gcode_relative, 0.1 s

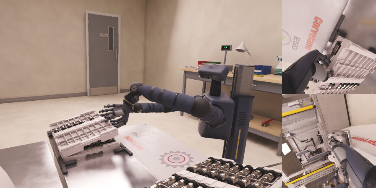R 665 307 855, 11 78 62, 74 36 -57, 28, tips 56 104 74, 27 141 101, 5 153 102, -18 145 97, -40 123 85. L 611 506 806, 87 32 -38, 35 13 93, 14, tips 15 -32 124, 21 -61 126, 4 -61 126, -13 -54 121, -28 -57 109. Camera 260 1369 1158, 21 -95 -21, -97 -22 4

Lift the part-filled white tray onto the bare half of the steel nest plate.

T1 G91 G1 X4.8 Y5.5 Z-0.2 A0.0 B0.0 C0.0 S28.4
T2 G91 G1 X0.0 Y0.0 Z0.0 A0.0 B0.0 C0.0 S11.5
